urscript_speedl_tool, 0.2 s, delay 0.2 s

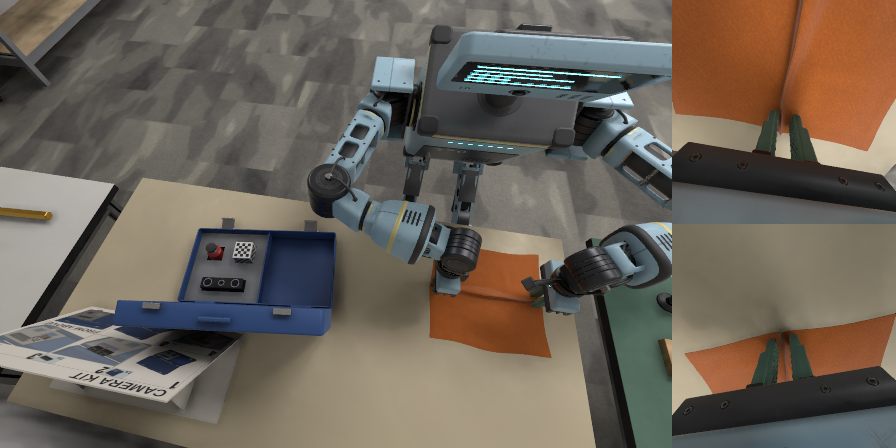R 237 810 274, 0 100 -1, 17 1 99, 16. L 479 810 232, 0 100 0, 18 0 98, 16. Base. Camera 823, -3 87 49, 100 3 0

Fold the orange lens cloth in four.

speedl(in_tool([-0.004, -0.004, 0.005, 0.00, 0.00, 0.00]), a=5) # right
rq_move(238) # right
speedl(in_tool([0.005, -0.004, 0.000, 0.00, 0.00, 0.00]), a=5) # left
rq_move(238) # left
set_base([0.000, 0.000, 0.00])
